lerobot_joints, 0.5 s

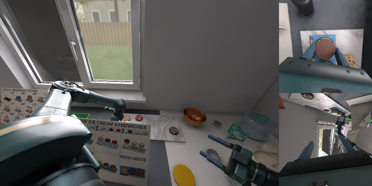R joints 59 47 -84 97 -15 27 59, 477 -25 211, 19 97 -16, -94 14 -30, 80. L joints 86 72 -121 90 -108 69 137, 378 523 54, -11 32 -94, 94 33 0, 62. Torso joints 464. Base. Head 39 30. Camera 100 57 617, 67 54 -50, 63 -78 0
{"right_j1.pos": 58.8, "right_j2.pos": 47.2, "right_j3.pos": -84.1, "right_j4.pos": 97.4, "right_j5.pos": -15.4, "right_j6.pos": 26.7, "right_j7.pos": 58.6, "right_grip.pos": 73, "left_j1.pos": 86.3, "left_j2.pos": 71.9, "left_j3.pos": -121.3, "left_j4.pos": 90.2, "left_j5.pos": -108.3, "left_j6.pos": 68.6, "left_j7.pos": 136.6, "left_grip.pos": 56, "t1.pos": 464.1, "forward.pos": 0.0, "left.pos": 0.0, "turn_left.pos": 0.0, "pan.pos": 39.0, "tilt.pos": 29.9}

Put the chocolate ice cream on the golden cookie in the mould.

{"right_j1.pos": 58.8, "right_j2.pos": 47.2, "right_j3.pos": -84.1, "right_j4.pos": 97.4, "right_j5.pos": -15.4, "right_j6.pos": 26.8, "right_j7.pos": 58.6, "right_grip.pos": 73, "left_j1.pos": 85.5, "left_j2.pos": 71.4, "left_j3.pos": -121.3, "left_j4.pos": 89.6, "left_j5.pos": -108.3, "left_j6.pos": 67.8, "left_j7.pos": 136.8, "left_grip.pos": 67, "t1.pos": 464.1, "forward.pos": 0.0, "left.pos": 0.0, "turn_left.pos": 0.0, "pan.pos": 38.9, "tilt.pos": 29.9}
